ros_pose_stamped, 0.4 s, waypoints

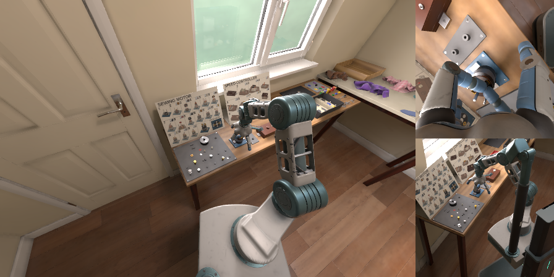R 609 -62 797, 19 -9 -98, -44 88 -17, 0, tips 0 -8 128, 98 0 156, 0 9 127, -97 0 156. Base. Head -1 50. Camera 17 162 1495, 64 -1 -77, -1 -100 0
pose: {position: {x: 0.6088, y: -0.0624, z: 0.7973}, orientation: {x: -0.234, y: 0.966, z: -0.066, w: 0.085}}
gripper: {position: 0.0000}
thumb: {thumb_x: 0.0000, thumb_y: -0.0082, thumb_z: 0.1277}
index: {index_x: 0.0975, index_y: 0.0000, index_z: 0.1558}
middle: {middle_x: 0.0000, middle_y: 0.0088, middle_z: 0.1275}
ring: {ring_x: -0.0969, ring_y: 0.0000, ring_z: 0.1558}
base: {forward: 0.0000, left: 0.0000, turn_left: 0.000}
head: {pan: -0.011, tilt: 0.874}

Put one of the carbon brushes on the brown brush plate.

pose: {position: {x: 0.6072, y: -0.0621, z: 0.7963}, orientation: {x: -0.232, y: 0.970, z: -0.002, w: 0.073}}
thumb: {thumb_x: 0.0000, thumb_y: -0.0050, thumb_z: 0.1252}
index: {index_x: 0.0975, index_y: 0.0000, index_z: 0.1559}
middle: {middle_x: 0.0000, middle_y: 0.0030, middle_z: 0.1224}
ring: {ring_x: -0.0979, ring_y: 0.0000, ring_z: 0.1559}
base: {forward: 0.0002, left: 0.0000, turn_left: 0.000}
